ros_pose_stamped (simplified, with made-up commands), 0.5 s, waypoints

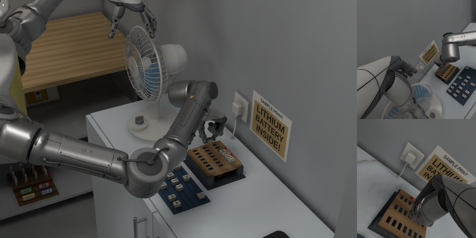R 694 27 920, -1 -1 -100, 95 32 -1, 5, tips 16 35 134, 17 65 135, 7 48 68, -11 46 60. L 465 144 1248, 0 0 -100, -100 0 0, 104, tips 9 10 133, 25 -112 135, 6 -113 135, -11 -113 131. Base. Camera 355 -1420 1990, 13 82 -56, 99 -16 1
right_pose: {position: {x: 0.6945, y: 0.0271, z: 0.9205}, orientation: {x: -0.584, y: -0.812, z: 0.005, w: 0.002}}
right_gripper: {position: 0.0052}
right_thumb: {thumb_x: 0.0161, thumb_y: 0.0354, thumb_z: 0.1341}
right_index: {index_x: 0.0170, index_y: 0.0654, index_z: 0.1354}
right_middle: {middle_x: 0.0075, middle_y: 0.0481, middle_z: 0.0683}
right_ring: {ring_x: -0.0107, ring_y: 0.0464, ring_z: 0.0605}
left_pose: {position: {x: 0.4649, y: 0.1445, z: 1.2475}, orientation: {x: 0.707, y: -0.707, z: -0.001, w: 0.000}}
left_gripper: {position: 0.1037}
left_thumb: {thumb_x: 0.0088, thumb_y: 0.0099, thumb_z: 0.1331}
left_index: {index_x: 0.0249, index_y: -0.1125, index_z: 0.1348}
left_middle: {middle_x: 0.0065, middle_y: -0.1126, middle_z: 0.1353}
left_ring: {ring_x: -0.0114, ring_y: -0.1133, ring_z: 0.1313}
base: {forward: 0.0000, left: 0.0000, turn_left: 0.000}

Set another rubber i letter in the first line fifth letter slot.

right_pose: {position: {x: 0.7363, y: 0.0401, z: 0.8870}, orientation: {x: -0.584, y: -0.811, z: 0.000, w: -0.002}}
right_gripper: {position: 0.0000}
right_thumb: {thumb_x: 0.0177, thumb_y: 0.0524, thumb_z: 0.1284}
right_index: {index_x: 0.0197, index_y: 0.0483, index_z: 0.1295}
right_middle: {middle_x: 0.0074, middle_y: 0.0476, middle_z: 0.0686}
right_ring: {ring_x: -0.0107, ring_y: 0.0463, ring_z: 0.0606}
left_pose: {position: {x: 0.4649, y: 0.1446, z: 1.2477}, orientation: {x: 0.707, y: -0.707, z: -0.001, w: 0.000}}
base: {forward: 0.0001, left: 0.0000, turn_left: 0.000}
